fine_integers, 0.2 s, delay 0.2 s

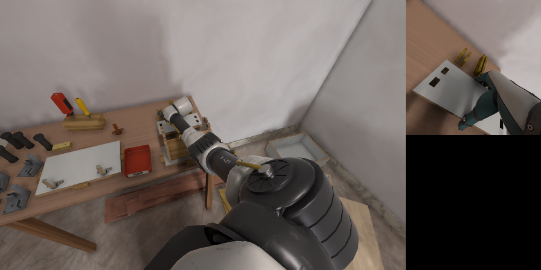R 601 -497 46, 0 0 -100, 87 -49 0, 96, tips 15 -12 123, 21 103 125, 4 101 125, -12 101 122, -27 96 107. Base. Head -49 48. Camera 47 -65 723, 44 -50 -75, -75 -66 0
60111,-49731,4610,-27150,-15781,-16,9600,1535,-1173,12318,2117,10336,12501,378,10060,12529,-1236,10077,12153,-2722,9586,10663,0,0,0,-8545,8356

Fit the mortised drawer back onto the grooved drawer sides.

59612,-49419,9277,-27173,-15796,-4,8383,1378,1326,12781,2099,9166,12806,467,8918,12542,-1175,9625,12217,-2729,9572,10675,-2,2,-2,-8543,8356
